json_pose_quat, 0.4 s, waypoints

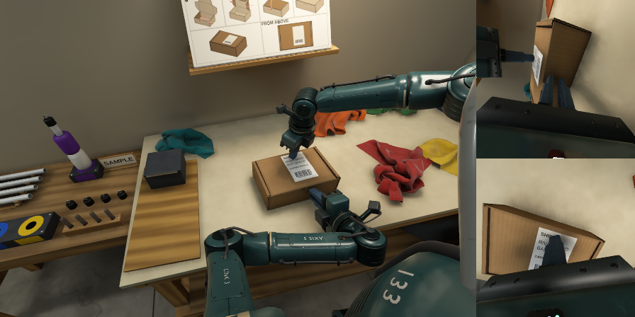R 571 -34 87, 14 1 -99, 56 -82 7, 0. L 426 -46 55, 93 7 -36, -36 -3 -93, 10. Base. Camera 83 212 600, 71 -9 -70, -20 -98 -7
{"right": {"position": [0.571, -0.034, 0.087], "rotation": [0.015, 0.953, 0.296, 0.068], "gripper": 0.000}, "left": {"position": [0.426, -0.046, 0.055], "rotation": [0.416, -0.605, 0.560, -0.384], "gripper": 0.010}, "base": [0.000, 0.000, 0.000]}

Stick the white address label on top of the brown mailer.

{"right": {"position": [0.523, -0.038, 0.080], "rotation": [0.012, 0.954, 0.295, 0.050]}, "left": {"position": [0.434, -0.045, 0.050], "rotation": [0.411, -0.608, 0.561, -0.382]}}
